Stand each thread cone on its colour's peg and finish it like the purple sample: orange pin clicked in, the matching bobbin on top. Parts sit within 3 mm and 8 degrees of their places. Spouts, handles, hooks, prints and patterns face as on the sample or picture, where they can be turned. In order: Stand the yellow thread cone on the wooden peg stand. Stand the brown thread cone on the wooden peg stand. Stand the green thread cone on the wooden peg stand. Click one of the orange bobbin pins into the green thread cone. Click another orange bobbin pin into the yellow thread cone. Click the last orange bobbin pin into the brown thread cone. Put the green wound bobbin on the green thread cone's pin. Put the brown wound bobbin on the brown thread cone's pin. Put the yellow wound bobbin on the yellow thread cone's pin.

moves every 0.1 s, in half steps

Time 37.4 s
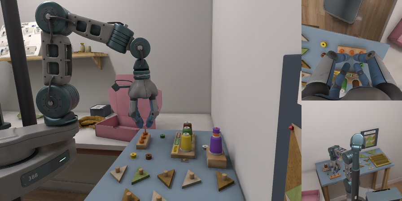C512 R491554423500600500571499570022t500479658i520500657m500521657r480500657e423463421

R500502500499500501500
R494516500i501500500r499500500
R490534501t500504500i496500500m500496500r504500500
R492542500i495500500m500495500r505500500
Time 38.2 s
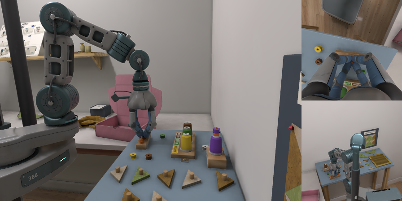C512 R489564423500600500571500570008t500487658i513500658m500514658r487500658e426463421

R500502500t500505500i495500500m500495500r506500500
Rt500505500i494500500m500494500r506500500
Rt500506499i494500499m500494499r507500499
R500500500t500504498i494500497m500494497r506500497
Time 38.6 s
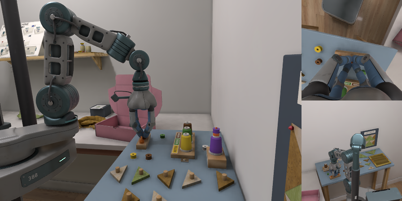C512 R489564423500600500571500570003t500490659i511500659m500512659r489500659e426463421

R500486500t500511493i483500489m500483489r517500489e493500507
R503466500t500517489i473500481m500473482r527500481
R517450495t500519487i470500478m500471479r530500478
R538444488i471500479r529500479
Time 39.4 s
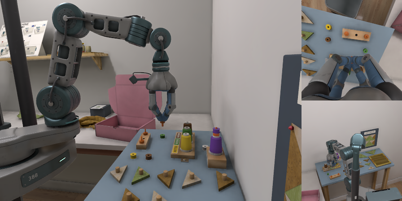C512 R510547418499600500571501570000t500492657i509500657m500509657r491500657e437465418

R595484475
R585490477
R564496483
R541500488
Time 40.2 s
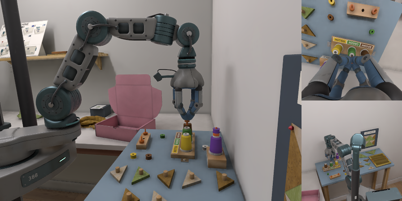C512 R528546414500600500571500570000t500492657i509500657m500509657r491500657e457473413

hold
hold
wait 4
R499502499503500500500
R499506499504500499500
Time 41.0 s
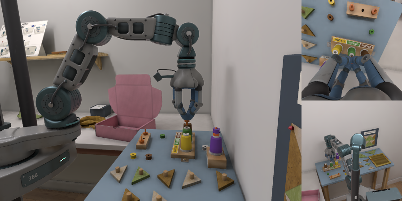C512 R528546414500600500571500571000t500492657i509500657m500509657r491500657e456473413

R500508497
R499510499
R500512500
R500512500
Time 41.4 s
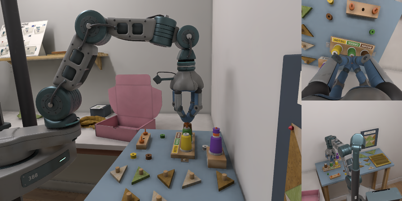C512 R528548413500600502571499570000t500492657i509500657m500509657r491500657e456473412

R500512500
R500512500t500517489
R500514500
R500514500
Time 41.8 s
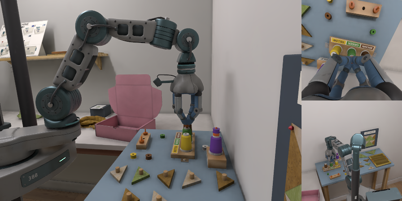C512 R528550414500600502571499570000t500492657i509500657m500509657r491500657e457473412

R500516500
R500518500
R500516500
R500522500t500518488
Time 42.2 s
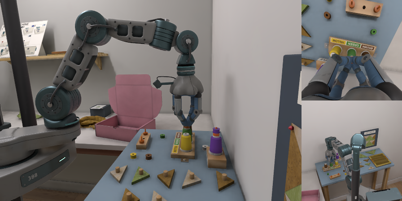C512 R528551414501600502571498570000t500492657i509500657m500509657r492500657e457473412

R500526500
R503502500
hold
hold
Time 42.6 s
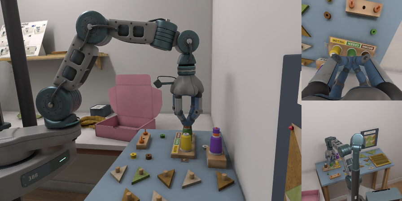C512 R528551414500600502571499570000t500491657i509500657m500509657r492500657e457473412

hold
hold
hold
R499498499
R499494499
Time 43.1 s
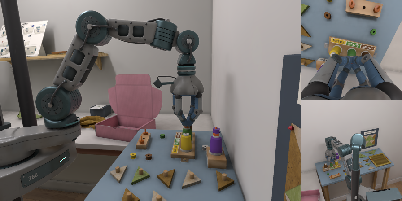C512 R528551413500600502571499570000t500491657i509500657m500509657r492500657e457473412

R500492500
hold
hold
hold
R500504497
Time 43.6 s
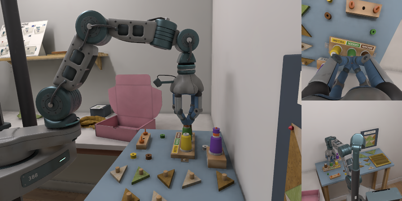C512 R528550414500600502571499570000t500491657i509500657m500509657r492500657e457473412

R500508497t500514492i478500486m500478486r522500486
Rt500505498i492500496m500492496r508500496
R500502500t500499500i501500500m500501500r499500500
Rt500497500i503500500m500503500r497500500
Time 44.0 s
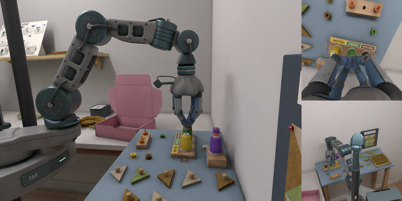C512 R528551413500600502571498570002t500490657i511500658m500511658r490500658e457473412

Rt500495499i505500499m500505499r495500499
hold
Rt500498500i503500500
Rt500499500m500502500r497500500
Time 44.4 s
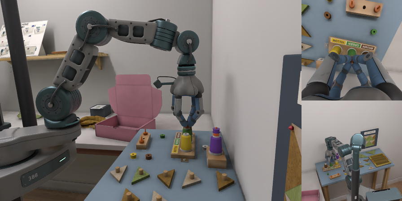C512 R528552413500600502571499570010t500486656i515500657m500515657r486500657e457473412

R500496500t500494501i506500501m500506501r493500501
R499482499
R493466498t500494500i505500500
R472462499t500497500
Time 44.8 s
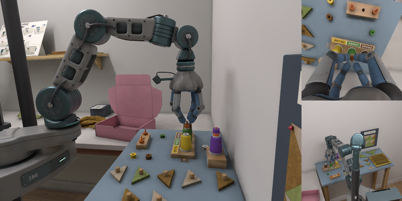C512 R527547413500600502571499570021t500480657i520500657m500520658r480500658e456472412

R446470502
R422488502499498501500i501500500
R405506502
R401520501499498501500
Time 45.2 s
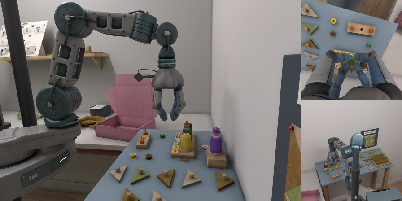C512 R510546414501600501570499571023t500479657i521500657m500521658r479500658e441466414

R402526502
R412530501499500501500
R426530501
R450524500e464496515
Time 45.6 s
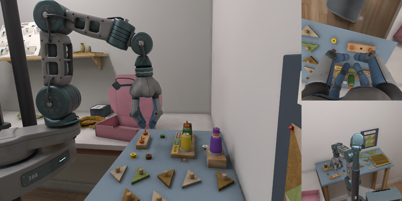C512 R492552414501600501570499571023t500479657i521500657m500521658r479500658e425463416

R472516499
R484510501499498501500
R493508498
R497504500
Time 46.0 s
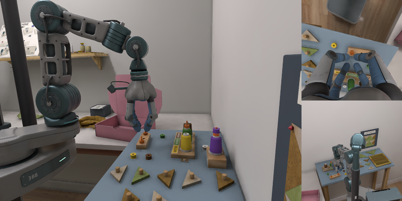C512 R489554414500600500569500572023t500479657i521500657m500521658r479500658e422462418

hold
hold
R500500500
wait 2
R494520500
R492540500t500504500i495500500m500494499r506500499
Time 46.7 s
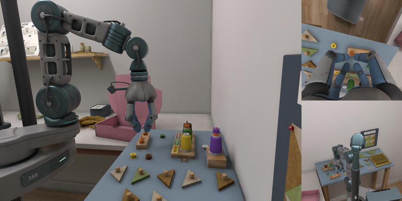C512 R489556414500600500569500572023t500479657i521500657m500521658r479500658e422462418

R494544500
R497534500t500504500m500495500r506500500
R499524499t500504500i495500500m500496500r505500500
R500514500t500504500i495500500m500496500r504500500
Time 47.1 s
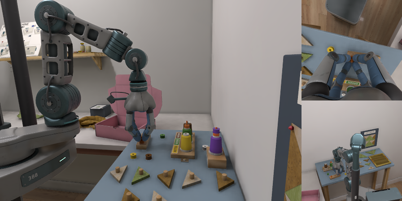C512 R488563414500600500569500572012t500483657i516500657m500515657r486500657e425463418

Rt500504500i495500500m500495500r505500500
Rt500504500i495500500m500495500r505500500
Rt500504500i495500500m500495500r505500500
Rt500505500i494500499m500494499r506500499
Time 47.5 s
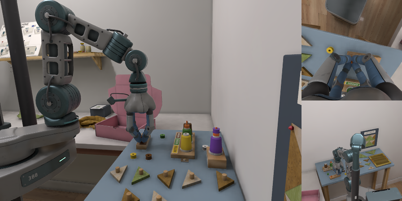C512 R488564414500600500569500572005t500487658i512500658m500512659r489500659e425463418

R500498500t500505500i493500499m500494499
R500482500t500502499i495500498m500496498r504500498
R503464497t500507495i486500492m500486492r514500492
R519448491t500515490i476500484m500476484r524500484
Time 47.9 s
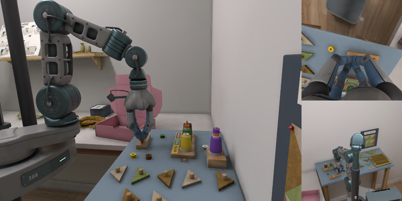C512 R488560414500600500569500572001t500489658i510500659m500510658r490500658e424463418

R541444483t500520487i469500478m500470478r531500478
R567450472t500519488
R584460464i471500479
R594470460m500471480
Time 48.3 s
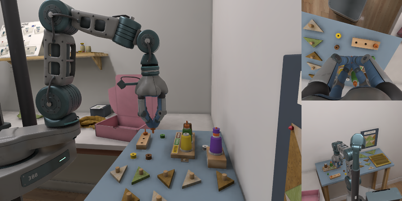C512 R501549408500600500569500572000t500491657i509500658m500508657r491500658e432463414

R594478460
R587484464500500500500
R577490468
R556498474
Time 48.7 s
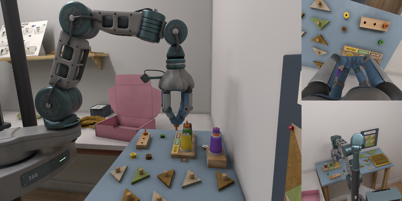C512 R518546402499600500569501572000t500491657i509500658m500508658r491500658e449468408

R534502484
R519502493
R509502497
R503502497
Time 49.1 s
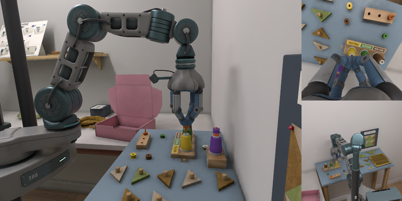C512 R525546399500600500569500572000t500491657i509500658m500508658r491500658e454470406

hold
hold
hold
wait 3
R500502500501500499500
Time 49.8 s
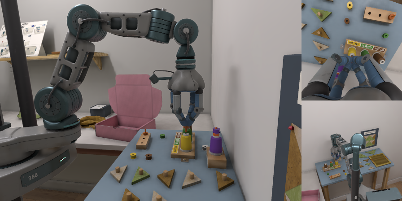C512 R525546399500600500569500572000t500491657i509500658m500508658r491500658e454470406

R500504500504500499500
R500506500506500497500
R500508500
R500510500
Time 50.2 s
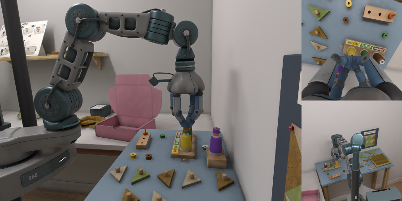C512 R525548399501600503569497572000t500491657i509500658m500508658r491500658e453470404

R500512500
R499512499
R499512499
R500514500
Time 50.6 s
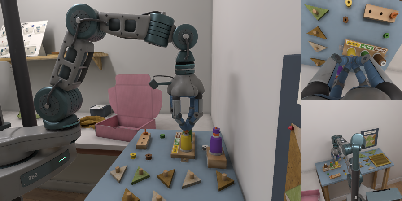C512 R525550399501600503569497572000t500491657i509500658m500508658r491500658e454470404

R500514500
R500514500
R500518500
R500520500
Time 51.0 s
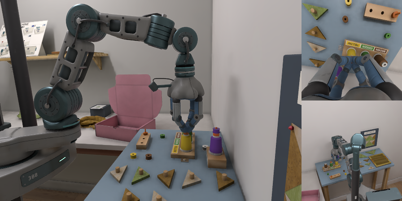C512 R525551399502600503569497572000t500491657i509500658m500508658r492500658e454470405

R500520500
R501524499
R503502500
hold
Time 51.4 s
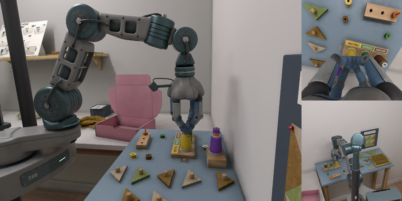C512 R525551399502600503569497572000t500491657i509500657m500508658r492500657e454470405

hold
hold
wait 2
R500498500
R500494500
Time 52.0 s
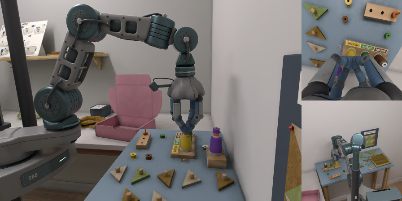C512 R525551399501600503569497572000t500491657i509500657m500508658r492500658e454470404

R500492500
hold
hold
hold
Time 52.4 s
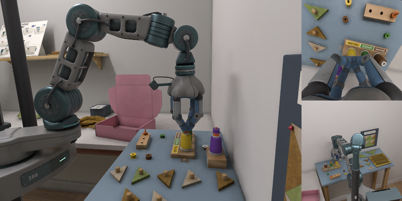C512 R525550399501600503569497572000t500491657i509500657m500508658r492500658e454470404

R500506500
R500510500t500514492i477500485m500477485r523500485
Rt500505498i492500496m500492496r508500496
Rt500499500i501500500m500501500r499500500
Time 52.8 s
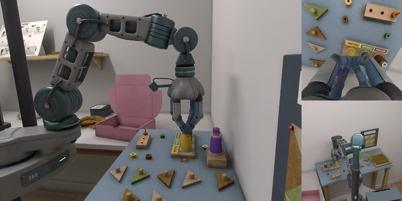C512 R525551399501600503569497572000t500490657i510500658m500509658r491500658e454470404

Rt500497500i503500500m500503500r497500500
Rt500495499i505500499m500505499r495500499
Rt500494500i506500499m500507499r493500499
Rt500496501i506500500r493500500
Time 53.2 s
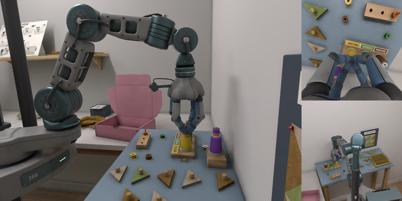C512 R525552399501600503569497572011t500484657i515500657m500515657r486500657e454470404

Rt500499501i502500500m500503500r497500500
R499496499t500495500i505500500m500505500r494500500
R500482500r496500500
R497466503t500496500m500504500
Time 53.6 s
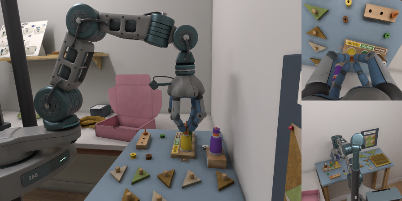C512 R525549399501600503569497572021t500480657i520500657m500520657r480500657e454470404

R483458519
R465460536499498501500
R448476555
R438496568499496501500
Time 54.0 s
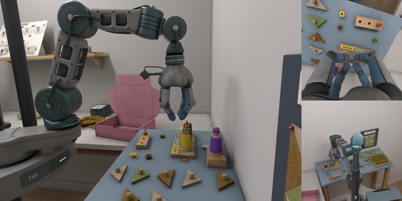C512 R516543408501600502569498573023t500479657i521500657m500521657r479500657e446467408

R433512572499496501500
R432520573499496501500
R432526571500496503500
R435528568499496501500
